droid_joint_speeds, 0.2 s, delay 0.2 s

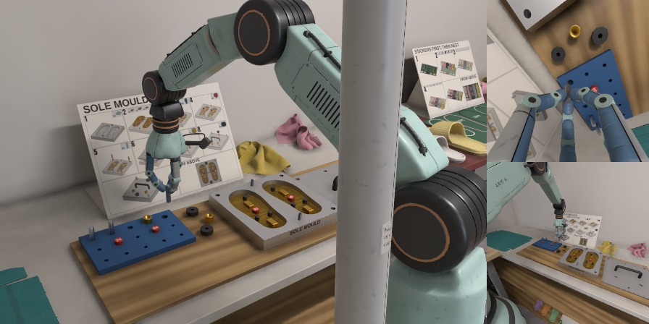R joints -9 45 72 -1 55 -110, 595 102 110, 1 1 -100, -50 87 0, 6, tips 0 -10 146, 11 6 146, -10 6 147. Torso joints 280. Base. Camera -297 527 657, 73 -53 -44, -58 -82 3

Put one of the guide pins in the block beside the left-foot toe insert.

[0.36, -0.02, 0.07, 0.06, -0.04, -0.39, 1.00, 0.000, 0.000, 0.000, 0.000, 0.000, 0.000, 0.000, 0.000, 0.000, 0.000, 0.000, 0.000, 0.00]
